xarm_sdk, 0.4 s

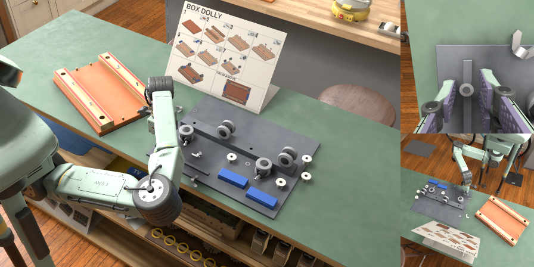R 592 -94 911, 0 0 -100, 99 13 0, 26. Base. Camera -69 -778 1894, 56 45 -69, 65 -76 2
arm.set_servo_cartesian([591.9, -93.7, 910.7, 180.0, -0.2, 97.4])
arm.set_gripper_position(184)
base.move(0.0, 0.0, 0.0)

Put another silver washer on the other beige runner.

arm.set_servo_cartesian([591.8, -94.1, 910.8, 180.0, -0.2, 97.4])
arm.set_gripper_position(0)
base.move(0.0, -0.1, 0.0)
